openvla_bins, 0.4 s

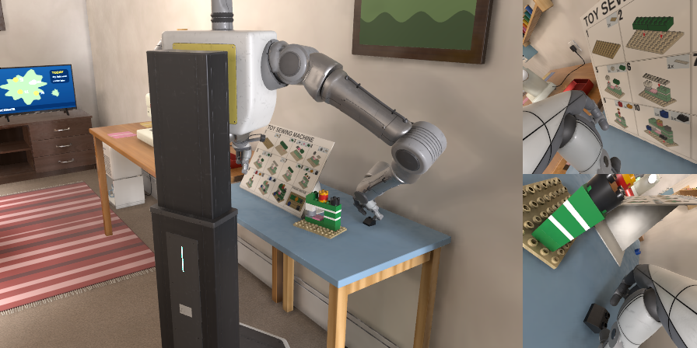R 383 150 1673, 37 79 48, -51 -26 82, 24, tips 15 22 122, 17 78 124, 7 47 80, -11 43 71. L -61 -11 1899, 1 95 31, -1 31 -95, 29, tips 15 -19 122, 17 -81 123, 7 -47 80, -11 -44 71. Base. Camera 687, -1 -95 -31

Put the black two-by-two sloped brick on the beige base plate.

128 138 132 128 127 128 38 129 131 128 128 123 128 128 128 128 128 128 128 128 128 128 128 128 128 69 128 128 128 128 128 128 128 128 128 128 128 128 128 128 128
